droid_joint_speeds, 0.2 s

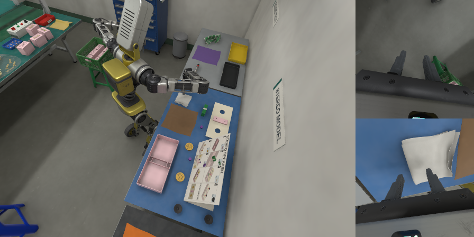R joints 88 43 -114 106 -97 68 -54, 399 -185 845, -4 -2 -100, -87 -48 4, 52. L joints 105 86 -111 123 87 -84 -84, 330 359 952, 0 0 -100, -85 52 0, 40. Torso joints 436. Base. Camera -367 -807 1932, 41 35 -84, 74 -67 8

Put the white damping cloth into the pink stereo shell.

[-0.17, 0.08, -0.08, -0.05, -0.17, -0.16, -0.05, 0.53, 0.00, 0.00, 0.00, 0.00, 0.00, 0.00, 0.01, 0.64, 0.000, 0.000, 0.000, 0.00]
